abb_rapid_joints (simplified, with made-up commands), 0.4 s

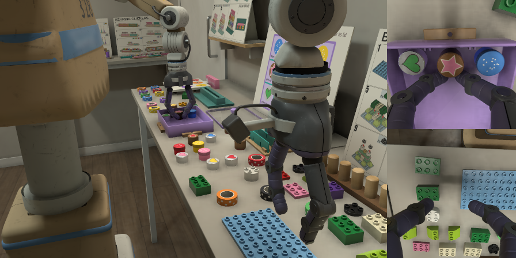R joints 108 51 -123 123 -68 -1 69, 312 -330 118, 0 0 -100, 0 100 0, 43, tips 0 -30 146, 0 29 146. L joints 90 59 -122 94 -57 -3 -54, 347 439 23, 0 0 -100, 100 2 0, 7, tips 0 12 146, 0 -11 147. Torso joints 589. Base. Camera 111 -656 363, 23 91 -33, 96 -26 -5
T_ROB_R: MoveAbsJ [108.2,51.3,-123.3,123.4,-67.8,-1.2,68.7], v10, fine, tool0;
T_ROB_R: g_MoveTo 42.9;
T_ROB_R: Set_thumb [0.0,-30.4,146.3];
T_ROB_R: Set_index [0.0,29.1,146.3];
T_ROB_L: MoveAbsJ [90.4,58.6,-122.5,94.3,-57.4,-2.7,-53.9], v10, fine, tool0;
T_ROB_L: g_MoveTo 7.2;
T_ROB_L: Set_thumb [0.0,12.4,146.3];
T_ROB_L: Set_index [0.0,-11.4,146.5];
Set_torso [589.4];
Set_base [0.0,0.0,0.0];

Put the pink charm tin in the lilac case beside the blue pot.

T_ROB_R: MoveAbsJ [107.9,51.2,-123.4,123.2,-67.6,-1.5,68.5], v10, fine, tool0;
T_ROB_R: g_MoveTo 43.2;
T_ROB_R: Set_thumb [0.0,-29.7,145.5];
T_ROB_R: Set_index [0.0,29.4,146.4];
T_ROB_L: MoveAbsJ [96.8,60.3,-122.2,99.3,-63.0,-1.5,-51.5], v100, fine, tool0;
T_ROB_L: g_MoveTo 7.6;
T_ROB_L: Set_thumb [0.0,12.1,145.5];
T_ROB_L: Set_index [0.0,-11.7,146.7];
Set_torso [591.4];
